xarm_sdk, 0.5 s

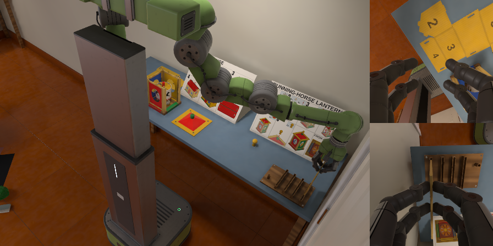R 303 -717 232, 0 3 -100, 2 100 3, 0, tips 19 -6 146, 18 7 146, -18 7 146, -18 -7 146. L 337 503 283, 0 0 -100, 84 -55 0, 39, tips 18 28 146, 18 -27 147, -18 -27 147, -18 27 147. Base. Camera -667 -729 1160, 59 44 -68, 62 -78 4
right.set_servo_cartesian([302.9, -716.8, 231.7, 178.0, 0.0, 178.6])
right.set_gripper_position(0)
right.move_thumb(18.7, -6.5, 146.1)
right.move_index(18.4, 7.1, 146.3)
right.move_middle(-18.4, 6.8, 146.2)
right.move_ring(-18.4, -6.9, 146.0)
left.set_servo_cartesian([336.6, 503.2, 282.8, -179.9, 0.1, 56.8])
left.set_gripper_position(263)
left.move_thumb(18.4, 27.5, 146.3)
left.move_index(18.4, -27.4, 146.7)
left.move_middle(-18.4, -27.4, 146.7)
left.move_ring(-18.4, 27.4, 146.7)
base.move(0.0, 0.0, 0.0)

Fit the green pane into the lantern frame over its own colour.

right.set_servo_cartesian([321.3, -649.6, 247.8, 178.0, 0.0, 178.6])
right.move_thumb(18.7, 15.3, 132.9)
right.move_index(18.4, -23.3, 127.0)
right.move_middle(-18.4, -23.5, 126.9)
right.move_ring(-18.4, 23.1, 126.8)
left.set_servo_cartesian([336.6, 503.3, 282.8, -180.0, 0.1, 56.8])
left.set_gripper_position(264)
left.move_thumb(18.4, 27.8, 146.3)
left.move_index(18.4, -27.7, 146.8)
left.move_middle(-18.4, -27.7, 146.8)
left.move_ring(-18.4, 27.8, 146.8)
